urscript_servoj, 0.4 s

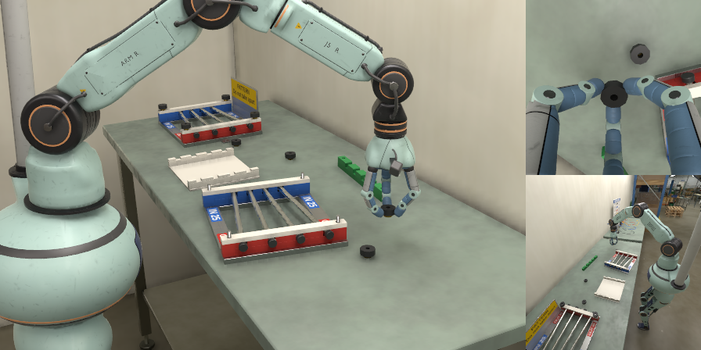R joints 30 46 73 2 57 -152, 535 -307 94, 0 -1 -100, -52 85 -1, 24, tips 0 -20 146, 18 10 146, -16 9 146. Torso joints 317. Base. Camera -149 -1251 623, 38 85 -37, 91 -42 -4
servoj([0.5158, 0.8005, 1.2695, 0.0341, 0.9962, -2.6534])
rq_move(213)
set_thumb([0.000, -0.020, 0.146])
set_index([0.018, 0.010, 0.146])
set_middle([-0.016, 0.009, 0.146])
set_torso([0.317])
set_base([0.000, 0.000, 0.0000])

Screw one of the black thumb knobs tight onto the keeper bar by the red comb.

servoj([0.4685, 0.5626, 1.6371, 0.0400, 0.8747, -2.8899])
rq_move(239)
set_thumb([0.000, -0.011, 0.142])
set_index([0.006, 0.003, 0.140])
set_middle([-0.005, 0.003, 0.140])
